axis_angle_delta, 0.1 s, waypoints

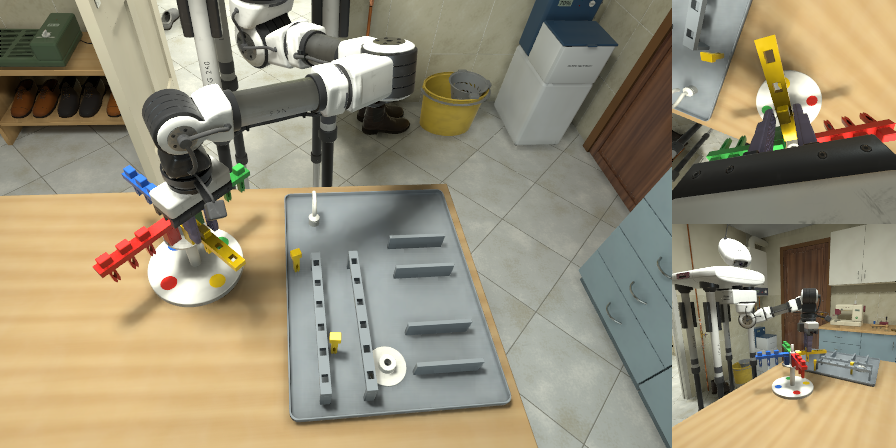R 694 -109 182, -1 -2 -100, 70 -71 1, 26. Base. Camera 1158 36 761, -62 11 -78, 10 99 5

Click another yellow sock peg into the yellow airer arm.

position: 0.2 0.3 1.6; rotation: 0.75 0.38 0.54 0.5
base: 0.0 0.0 0.0
